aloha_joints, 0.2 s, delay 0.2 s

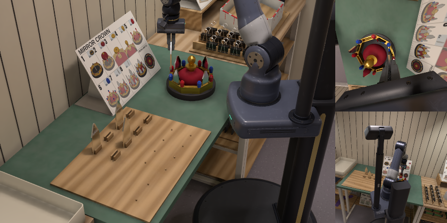R joints 42 32 93 0 56 -126, 378 -285 199, -1 0 -100, 99 -11 -1, 4. Torso joints 578. Base. Camera 455 1448 1119, -3 -81 -59, -100 4 -1
[0.730, 0.559, 1.614, -0.003, 0.972, -2.191, 0.04, 0.578, 0.000, 0.000, 0.000]

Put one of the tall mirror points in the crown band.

[0.727, 0.570, 1.622, -0.004, 0.953, -2.187, 0.00, 0.578, 0.000, 0.000, 0.000]
